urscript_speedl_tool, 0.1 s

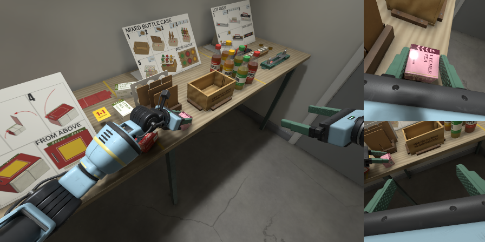R 336 328 335, -43 44 79, 88 0 48, 110. L 6 481 490, 58 54 60, 73 -2 -69, 54. Base. Head 0 46. Camera 528, 0 72 70, 100 0 0

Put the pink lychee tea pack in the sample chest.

speedl(in_tool([0.000, 0.000, 0.000, 0.00, 0.00, 0.00]), a=5) # right
rq_move(0) # right
speedl(in_tool([0.096, -0.004, -0.087, 0.00, 0.00, 0.00]), a=5) # left
rq_move(135) # left
set_base([0.000, 0.000, 0.00])
set_head([0.00, 0.00])
